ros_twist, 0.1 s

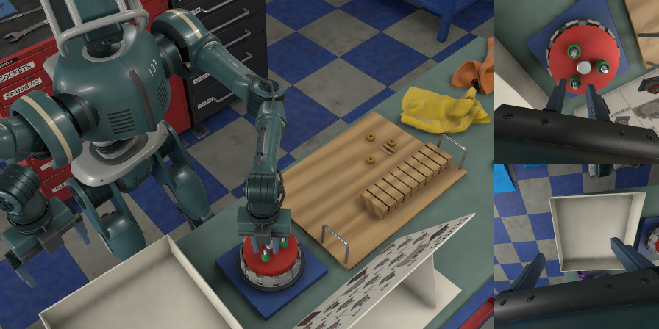R 360 -389 1187, 0 0 -100, 0 100 0, 110. L 553 -30 1000, 0 0 -100, 80 60 0, 32. Base. Camera 1023 -509 2032, -49 46 -74, 73 68 -6

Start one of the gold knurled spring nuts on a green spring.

right_twist: {linear: {x: 0.000, y: 0.000, z: 0.000}, angular: {x: 0.00, y: 0.00, z: 0.00}}
right_gripper: {position: 0.110}
left_twist: {linear: {x: -0.011, y: 0.156, z: 0.126}, angular: {x: -0.05, y: 0.04, z: -0.23}}
left_gripper: {position: 0.041}
cmd_vel: {linear: {x: 0.000, y: 0.000}, angular: {z: 0.00}}
